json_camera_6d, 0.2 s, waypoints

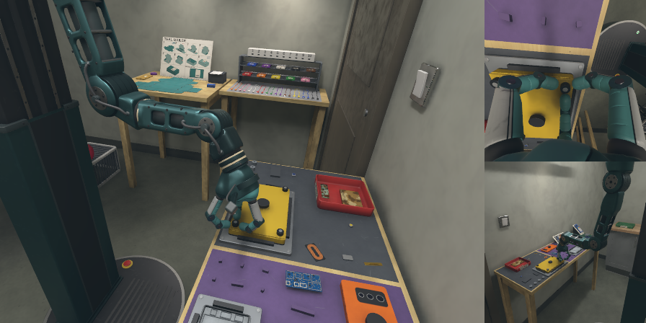R -16 151 629, -6 88 47, -80 -33 51, 25, tips 0 -21 137, 18 11 137, -18 10 136. Base. Camera 1305, 6 -88 -48
{"arm": {"position": [-0.016, 0.151, 0.629], "rotation": [-0.602, 0.345, -0.720, -0.796, -0.326, 0.509], "gripper": 0.025, "thumb": [0.000, -0.021, 0.137], "index": [0.018, 0.011, 0.137], "middle": [-0.018, 0.010, 0.136]}, "base": [0.000, 0.000, 0.000]}

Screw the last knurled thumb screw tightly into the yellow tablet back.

{"arm": {"position": [-0.017, 0.151, 0.630], "rotation": [-0.600, 0.348, -0.720, -0.798, -0.329, 0.505], "gripper": 0.025, "thumb": [0.000, -0.020, 0.137], "index": [0.018, 0.011, 0.137], "middle": [-0.018, 0.010, 0.136]}, "base": [0.000, 0.000, 0.000]}
